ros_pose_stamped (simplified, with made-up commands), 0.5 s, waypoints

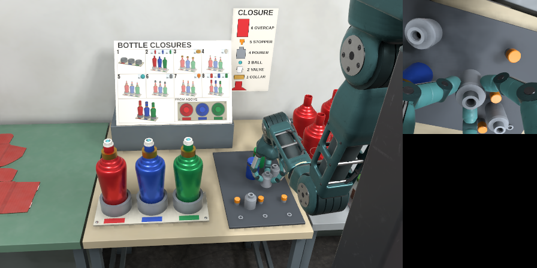R 473 -17 71, 0 0 -100, -94 35 0, 27, tips 0 -21 152, 19 11 152, -20 11 152. Base. Camera -422 391 839, 82 -18 -54, -19 -98 2
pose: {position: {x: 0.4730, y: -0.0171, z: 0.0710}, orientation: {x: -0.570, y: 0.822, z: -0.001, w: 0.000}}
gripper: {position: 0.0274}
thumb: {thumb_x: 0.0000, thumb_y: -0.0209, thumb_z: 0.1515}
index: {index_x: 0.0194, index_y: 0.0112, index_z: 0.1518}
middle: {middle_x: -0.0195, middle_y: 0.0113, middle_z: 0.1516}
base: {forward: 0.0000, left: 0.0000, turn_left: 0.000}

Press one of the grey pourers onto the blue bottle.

pose: {position: {x: 0.4896, y: 0.0620, z: 0.1475}, orientation: {x: -0.585, y: 0.811, z: 0.002, w: 0.000}}
gripper: {position: 0.0256}
thumb: {thumb_x: 0.0000, thumb_y: 0.0141, thumb_z: 0.1285}
index: {index_x: -0.0216, index_y: -0.0128, index_z: 0.1148}
middle: {middle_x: 0.0215, middle_y: -0.0127, middle_z: 0.1155}
base: {forward: -0.0001, left: 0.0000, turn_left: 0.000}
